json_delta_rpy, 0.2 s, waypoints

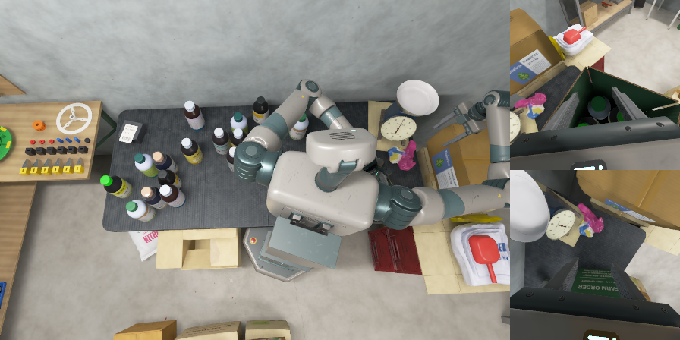R 567 -502 1156, -10 15 -98, -84 -55 0, 80. L 249 -311 1084, -17 -60 -78, -96 26 0, 82. Base. Camera -216 107 2279, 30 12 -95, 32 -95 -2

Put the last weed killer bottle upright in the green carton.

{"right": {"position": {"x": -0.1, "y": 0.1, "z": 0.4}}, "left": {"position": {"x": 15.4, "y": 37.5, "z": 53.6}, "rotation": {"roll": 6.1, "pitch": -0.5, "yaw": -0.3}}, "base": {"forward": 0.2, "left": 0.1, "turn_left": 0.0}}
